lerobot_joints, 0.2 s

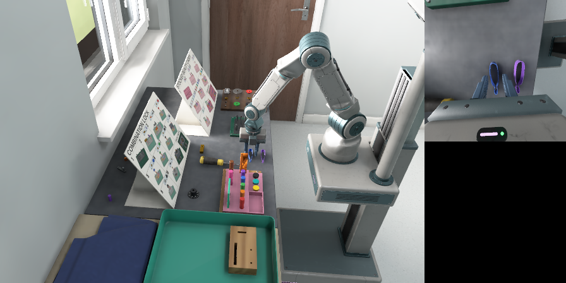R joints -26 28 -31 132 32 27 58, 430 -6 22, 1 0 -100, -100 -1 -1, 32. Torso joints 470. Base. Camera 492 1189 1005, 7 -79 -61, -100 -9 0
{"j1.pos": -26.4, "j2.pos": 27.9, "j3.pos": -31.4, "j4.pos": 131.6, "j5.pos": 32.4, "j6.pos": 27.4, "j7.pos": 58.1, "grip.pos": 29, "t1.pos": 469.6, "forward.pos": 0.0, "left.pos": 0.0, "turn_left.pos": 0.0}

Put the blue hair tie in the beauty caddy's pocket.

{"j1.pos": -25.2, "j2.pos": 28.8, "j3.pos": -30.1, "j4.pos": 131.8, "j5.pos": 33.7, "j6.pos": 26.2, "j7.pos": 57.0, "grip.pos": 29, "t1.pos": 469.6, "forward.pos": 0.0, "left.pos": 0.1, "turn_left.pos": 0.0}
